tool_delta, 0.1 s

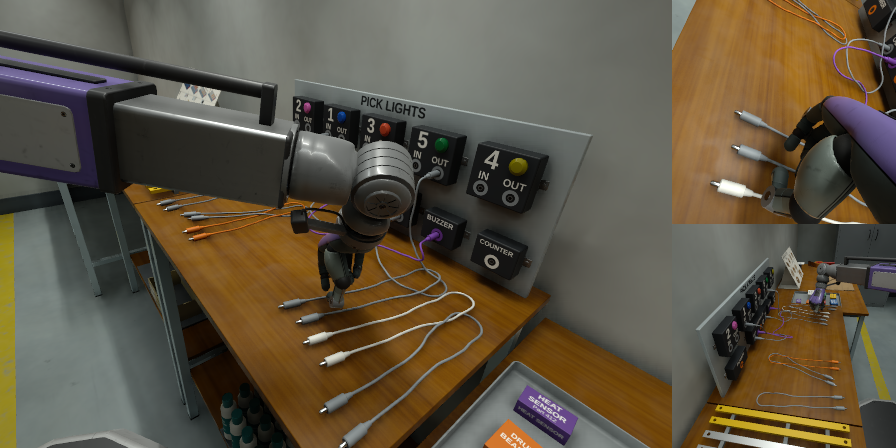R 11 342 413, -3 98 -21, -24 20 95, 6, tips 18 30 104, 18 66 105, 6 36 87, -9 31 78, -18 32 70. Base. Camera 390, 3 46 89, 100 -6 0

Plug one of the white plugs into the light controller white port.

R496485499501509479499t500500500i500500500m500500500r500500499l500500500 B500500500
